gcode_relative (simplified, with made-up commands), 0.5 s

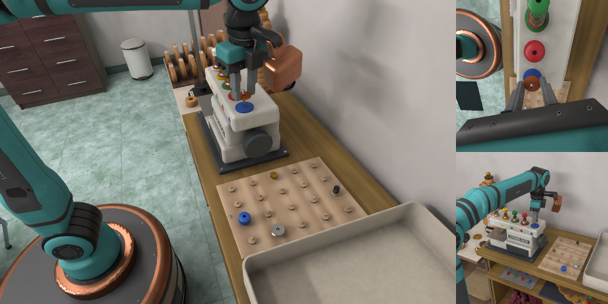R 580 -162 213, -1 9 -100, 100 7 0, 32. Camera 300 -634 530, 32 67 -67, 87 -49 -8

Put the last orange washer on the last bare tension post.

G91 G1 X0.6 Y0.3 Z-18.6 A0.0 B0.0 C0.0 S46.7
